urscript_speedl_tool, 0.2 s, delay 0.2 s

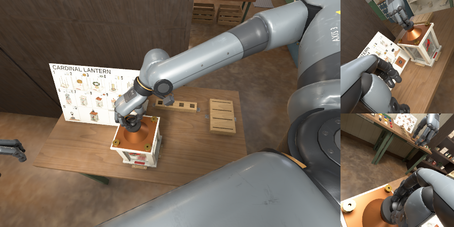R -127 471 265, -3 100 -4, -92 -4 -38, 14, tips 12 32 122, 25 60 125, 6 64 125, -13 42 57. L -434 427 110, 0 100 -1, -60 -1 -80, 45, tips 17 -16 123, 26 -77 125, 6 -77 125, -13 -40 66. Base. Head -23 57. Camera 1595, 0 84 54, 100 0 0

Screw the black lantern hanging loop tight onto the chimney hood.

speedl(in_tool([-0.005, 0.002, -0.004, 0.03, -0.04, -0.07]), a=5) # right
rq_move(222) # right
set_thumb([-0.050, -0.112, 0.039]) # right
set_index([0.008, 0.071, 0.023]) # right
set_middle([0.000, 0.072, 0.030]) # right
set_ring([0.000, -0.007, 0.005]) # right
speedl(in_tool([0.000, 0.000, 0.000, 0.00, 0.00, 0.00]), a=5) # left
rq_move(137) # left
set_thumb([0.000, 0.000, 0.000]) # left
set_index([0.000, 0.000, 0.000]) # left
set_middle([0.000, 0.000, 0.000]) # left
set_ring([0.000, 0.000, 0.000]) # left
set_base([0.000, 0.000, 0.00])
set_head([0.00, 0.00])
